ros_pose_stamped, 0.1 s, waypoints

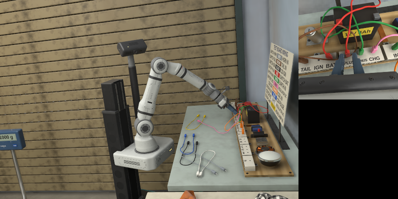R 554 345 887, 67 19 -72, 27 -96 0, 19. Base. Camera 1146 -1566 1534, -53 81 -25, 85 51 -12
pose: {position: {x: 0.5539, y: 0.3452, z: 0.8872}, orientation: {x: -0.917, y: -0.128, z: -0.373, w: 0.052}}
gripper: {position: 0.0187}
base: {forward: 0.0000, left: 0.0000, turn_left: 0.000}

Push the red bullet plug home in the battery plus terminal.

pose: {position: {x: 0.5612, y: 0.3470, z: 0.8834}, orientation: {x: -0.917, y: -0.129, z: -0.374, w: 0.053}}
base: {forward: 0.0005, left: 0.0000, turn_left: 0.000}
